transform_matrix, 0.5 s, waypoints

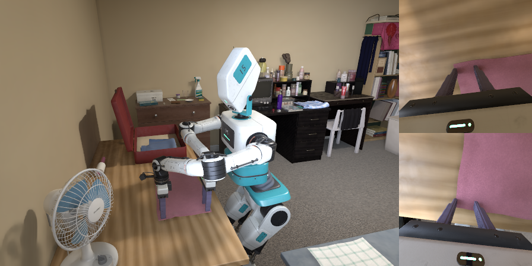R 302 154 22, 5 0 -100, 2 -100 0, 52. L 519 156 21, 4 0 -100, 1 -100 0, 52. Base. Camera 546 1185 783, -19 -92 -34, -98 21 -2
right matrix: 0.998 0.017 0.052 0.302 0.017 -1.000 -0.002 0.154 0.052 0.003 -0.999 0.022; gripper: 0.052
left matrix: 0.999 0.014 0.038 0.519 0.013 -1.000 0.002 0.156 0.038 -0.002 -0.999 0.021; gripper: 0.052
base: 0.000 0.000 0.000

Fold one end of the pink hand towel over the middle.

right matrix: 0.999 0.011 0.052 0.302 0.011 -1.000 0.001 0.154 0.052 -0.001 -0.999 0.014
left matrix: 0.999 0.013 0.048 0.519 0.013 -1.000 0.003 0.156 0.048 -0.002 -0.999 0.013
